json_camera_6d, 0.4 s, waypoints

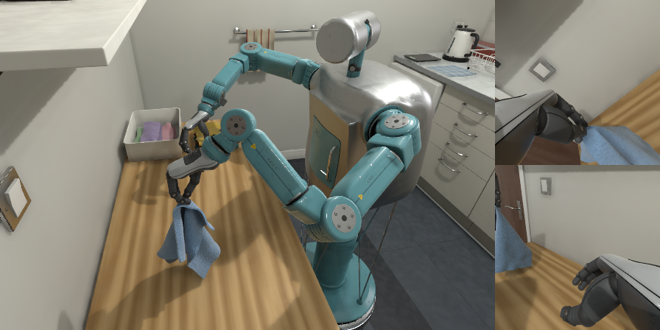R -178 -55 1094, 18 98 6, -92 19 -35, 42, tips 15 18 124, 21 75 125, 4 76 125. L -148 78 710, -15 84 52, 94 -4 33, 0, tips 16 -46 124, 22 -55 127, 5 -38 120. Base. Camera 772, 0 -83 -56
{"right": {"position": [-0.178, -0.055, 1.094], "rotation": [0.351, -0.012, -0.936, -0.918, 0.191, -0.347], "gripper": 0.042, "thumb": [0.015, 0.018, 0.124], "index": [0.021, 0.075, 0.125], "middle": [0.004, 0.076, 0.125]}, "left": {"position": [-0.148, 0.078, 0.710], "rotation": [-0.304, -0.535, 0.788, 0.941, -0.043, 0.334], "gripper": 0.000, "thumb": [0.016, -0.046, 0.124], "index": [0.022, -0.055, 0.127], "middle": [0.005, -0.038, 0.120]}, "base": [0.000, 0.000, 0.000]}

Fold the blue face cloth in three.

{"right": {"position": [-0.164, -0.058, 1.097], "rotation": [0.320, -0.122, -0.940, -0.917, 0.210, -0.339], "gripper": 0.042, "thumb": [0.015, 0.019, 0.124], "index": [0.021, 0.076, 0.125], "middle": [0.004, 0.076, 0.125]}, "left": {"position": [-0.138, 0.011, 0.738], "rotation": [-0.302, -0.537, 0.788, 0.943, -0.048, 0.329], "gripper": 0.000, "thumb": [0.021, -0.083, 0.100], "index": [0.018, -0.023, 0.110], "middle": [0.006, -0.034, 0.116]}, "base": [0.000, -0.001, 0.000]}
